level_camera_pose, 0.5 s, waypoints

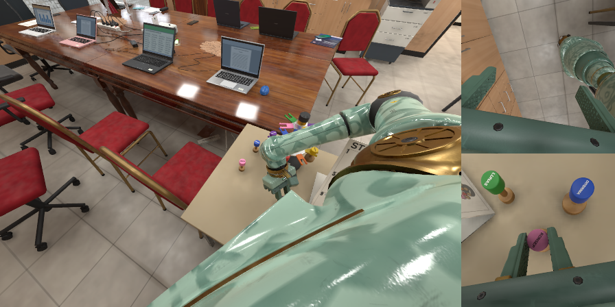R 196 578 230, 29 85 -44, -84 0 -55, 26. L -476 110 -276, 0 100 0, 80 0 60, 110. Base. Head -37 53. Camera 1423, 0 79 61, 100 0 0
R549645308529585456416500445026 L381527181500600500580500560110 B500500500 E500500

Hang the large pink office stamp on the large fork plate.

R547631314534585460422501437016
